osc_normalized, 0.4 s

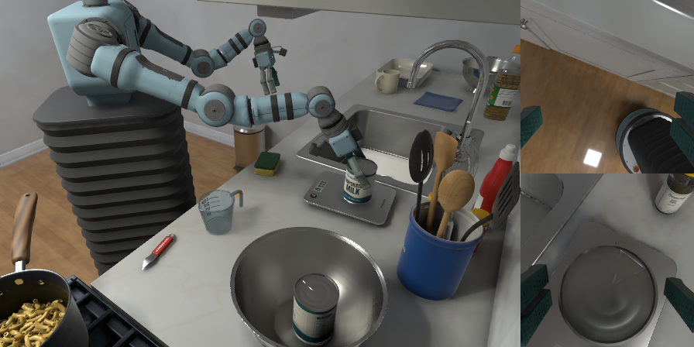R 654 -355 95, 52 -12 -85, -23 -97 0, 111. L 542 222 126, 23 -22 -95, -40 -91 11, 120. Camera 273 -1053 596, 13 82 -55, 98 -17 -2

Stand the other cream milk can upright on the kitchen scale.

[-0.200, 0.047, 0.307, 0.000, 0.000, 0.000, -0.84, 0.000, 0.000, 0.000, 0.000, 0.000, 0.000, -1.00]
